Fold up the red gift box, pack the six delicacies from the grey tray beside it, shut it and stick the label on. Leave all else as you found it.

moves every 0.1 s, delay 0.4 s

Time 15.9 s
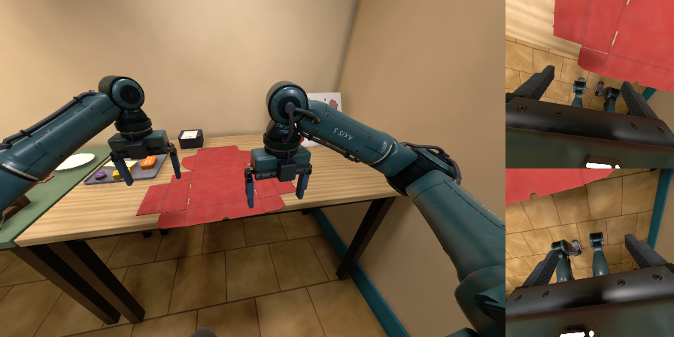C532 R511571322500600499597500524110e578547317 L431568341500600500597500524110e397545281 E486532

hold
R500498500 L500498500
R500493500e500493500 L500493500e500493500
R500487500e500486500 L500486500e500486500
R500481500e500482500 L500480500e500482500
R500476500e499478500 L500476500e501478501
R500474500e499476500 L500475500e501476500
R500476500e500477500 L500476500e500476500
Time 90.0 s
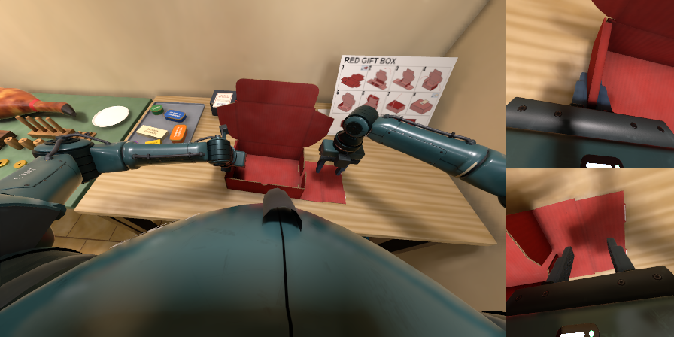C555 R563622330498600500599502484056e612558275 L480628348508586551599500484009e404568301 E507555

R507521499
R501519501
R500517500
R500510500
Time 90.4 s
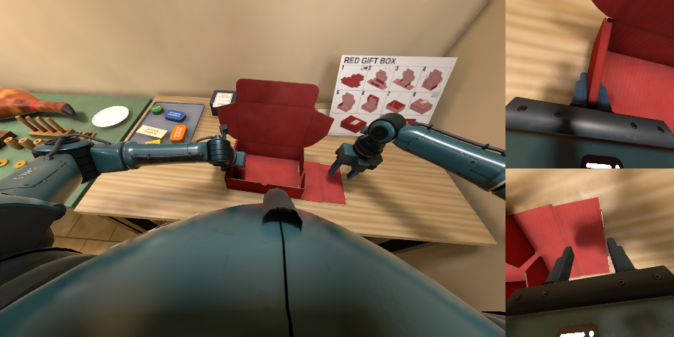C555 R574626328490599501598511484056e619557265 L480628348508586551599500484009e404568301 E507555

hold
hold
R496504500
R492501501
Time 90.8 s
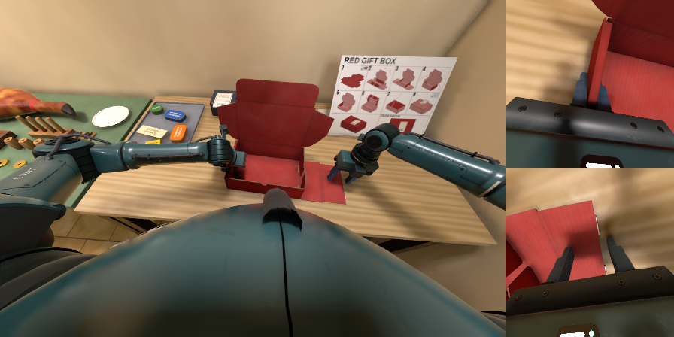C555 R575633328490599502598510484056e618560265 L480628348508585551599500484009e404568302 E507555

R487500502
R485500502
R491500501
hold
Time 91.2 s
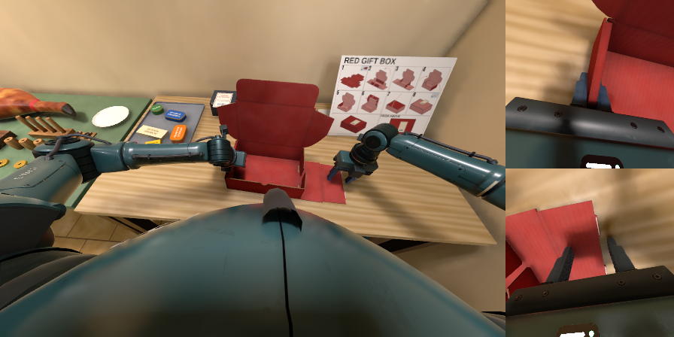C555 R575633328491600501598509484057e618560265 L480628348508586551599500484009e404568302 E507555

hold
R494499501
R494498501
R494496501
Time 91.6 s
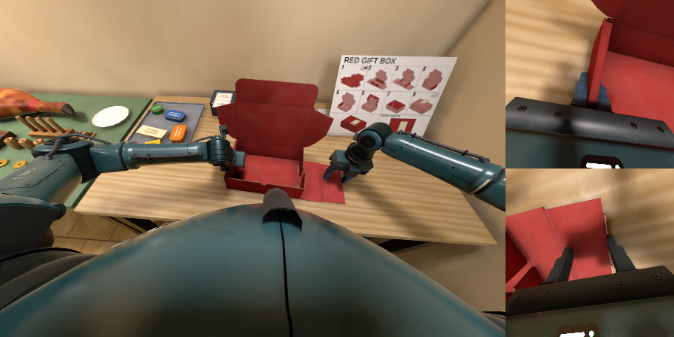C555 R571633328491600501598509484057e617561267 L479628348508586551599501484009e403568301 E507555

R494494500
R494492501
R493491501
R493491501
R492492501
R493495501
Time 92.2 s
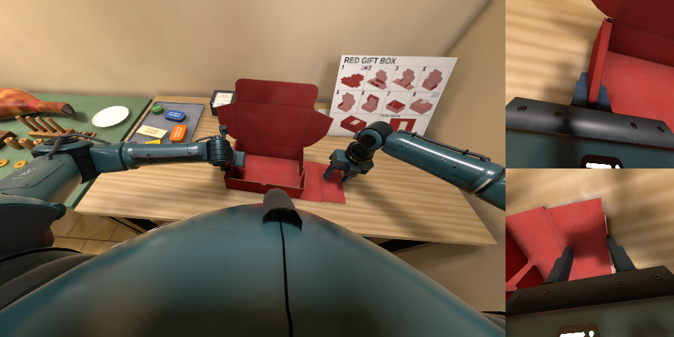C555 R571632328491600501598509484057e617561267 L479628348508586551599501484009e403568301 E507555

hold
hold
hold
hold
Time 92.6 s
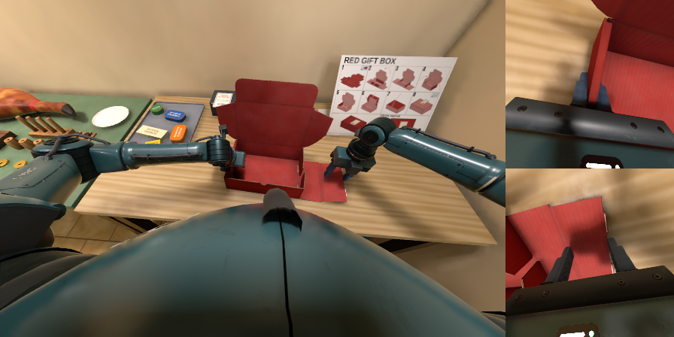C555 R570628328491600501598509484056e617560267 L479628348508586551599500484009e403568301 E507555

R498494501
R495489501e500494503
R492487502e500493504
R492488501
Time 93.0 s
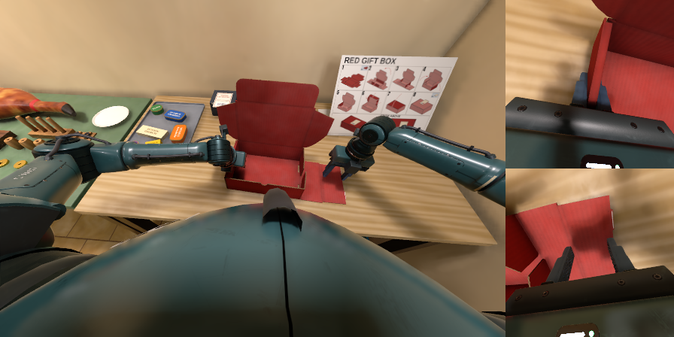C555 R569628328490599501598510484056e617560267 L480628348508586551599500484009e404568301 E507555

R491489501
R490490502
R488492503
R488493502
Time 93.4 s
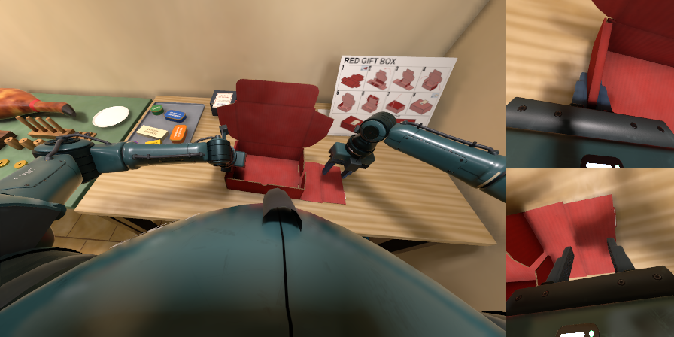C555 R567624329490599502598510484056e617558268 L480629348508586551599500484009e404568301 E507555

R487494502
R488496502
R493502502500500497500
R499508501499500494500
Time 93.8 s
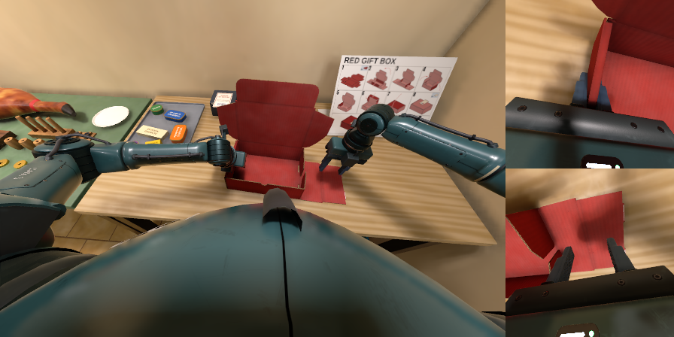C555 R563620330490599501598510484056e615557271 L480628348508586551599500484009e404568301 E507555

R506512499499500493500
R512513499499500494500
R509509499
R503503500500500499500
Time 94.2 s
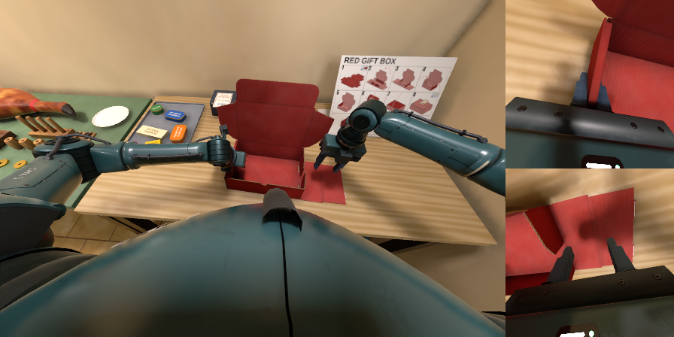C555 R558618330492600502598509484056e613557274 L480628348508586551599500484009e404568301 E507555

hold
hold
R511496498501500505500
R522494495501501510500
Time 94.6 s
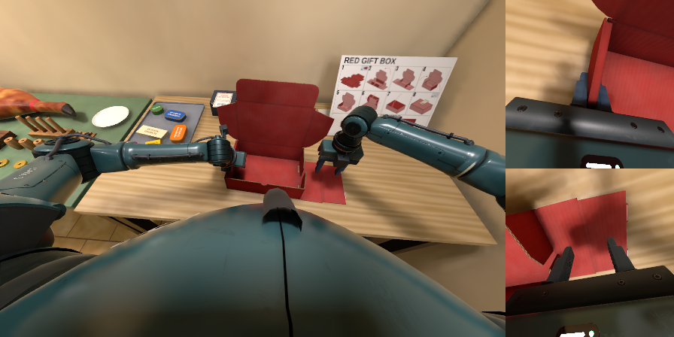C555 R562623330499600500599500484056e612558275 L480628348508586551599500484009e404568301 E507555

R530505494501501508500
R530518495
R519522497500500501500
R507520500
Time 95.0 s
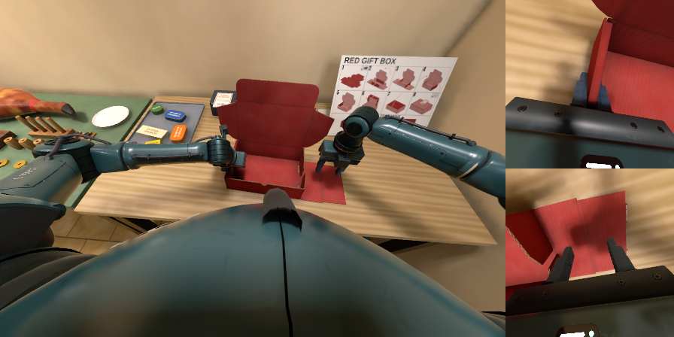C555 R565622329495600501599505484056e616557269 L480628348508586551599500484009e404568301 E507555

R500519500e497504502
R500518500
R500511501
hold
